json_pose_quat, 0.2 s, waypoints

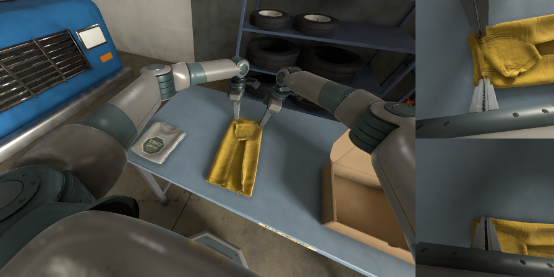R 746 18 16, -5 12 -99, -100 -8 4, 3. L 744 153 17, -4 -13 -99, -100 -7 5, 3. Base. Head 25 50. Camera 126 33 571, 58 27 -77, 42 -91 0
{"right": {"position": [0.746, 0.018, 0.016], "rotation": [0.026, -0.732, 0.678, 0.060], "gripper": 0.003}, "left": {"position": [0.744, 0.153, 0.017], "rotation": [0.060, 0.732, -0.678, 0.030], "gripper": 0.003}, "base": [0.000, 0.000, 0.000], "head": [0.438, 0.874]}

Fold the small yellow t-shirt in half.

{"right": {"position": [0.746, 0.017, 0.014], "rotation": [0.025, -0.732, 0.679, 0.059], "gripper": 0.002}, "left": {"position": [0.744, 0.154, 0.015], "rotation": [0.061, 0.732, -0.678, 0.029], "gripper": 0.002}}
